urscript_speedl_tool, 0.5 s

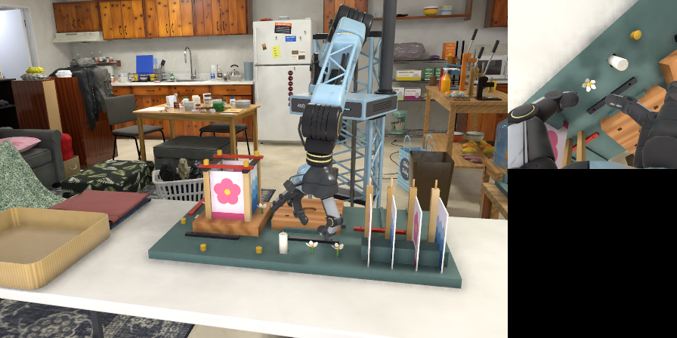R 136 445 1000, -6 99 9, -56 -11 82, 43, tips 0 -34 158, 30 125 157, 0 32 160, -30 124 157. Base. Camera 542, -1 27 96, 100 3 0

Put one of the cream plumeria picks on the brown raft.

speedl(in_tool([0.002, 0.000, 0.020, 0.00, 0.00, 0.00]), a=5)
rq_move(183)
set_thumb([0.000, 0.000, 0.000])
set_index([0.000, 0.000, 0.000])
set_middle([0.000, 0.000, 0.000])
set_ring([0.000, 0.000, 0.000])
set_base([0.000, 0.000, 0.000])
